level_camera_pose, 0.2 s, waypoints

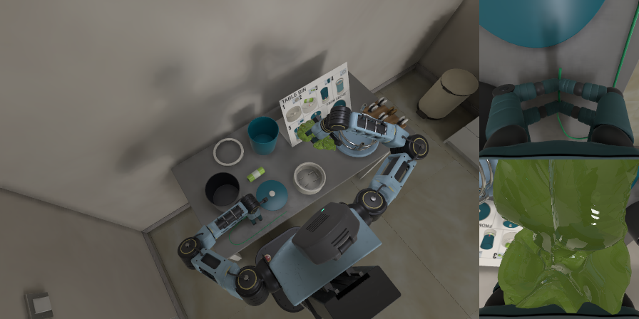R 223 976 526, -22 94 25, -75 0 -66, 0, tips 19 -3 132, 19 7 133, -19 3 133, -19 -7 132. L -52 1300 259, 0 100 0, 52 0 -85, 0, tips 19 5 108, 19 -5 108, -19 -5 108, -19 5 108. Base. Camera 1313, -8 91 40, 100 9 0
R556744382478594525425500434000t500500500i500500500m500500500r500500500 L487825315500600500552500415000t500500500i500500500m500500500r500500500 B500500500

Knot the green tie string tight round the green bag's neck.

R556744381478594525425500434001t500516491i500475485m500477486r500522487 L487816314500600500545500411000t500489491i500516485m500516485r500484485
